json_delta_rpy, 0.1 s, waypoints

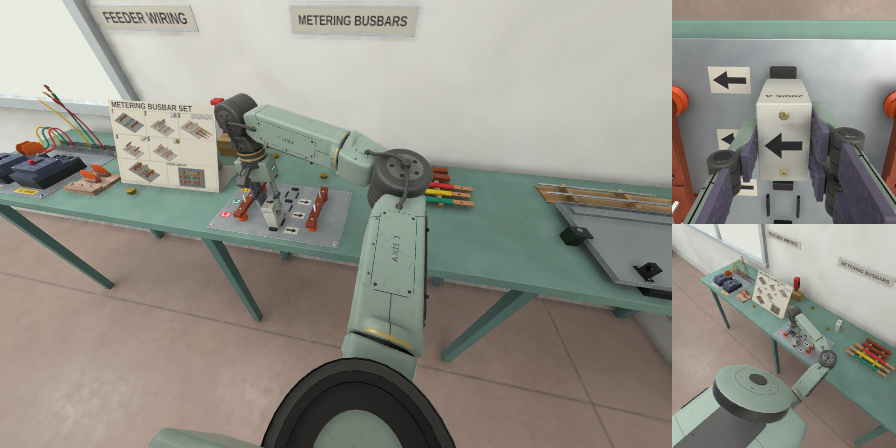R 688 308 83, 3 -6 -100, -1 100 -6, 33. Base. Head 12 45. Camera 236 17 500, 69 15 -71, 21 -98 0

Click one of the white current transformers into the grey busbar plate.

{"arm": {"position": {"x": 1.0, "y": -1.3, "z": -0.4}, "rotation": {"roll": 1.4, "pitch": 1.0, "yaw": 0.0}, "grip": 0.17}, "base": {"forward": 0.4, "left": -0.1, "turn_left": 0.0}, "head": {"pan": -0.2, "tilt": -0.1}}
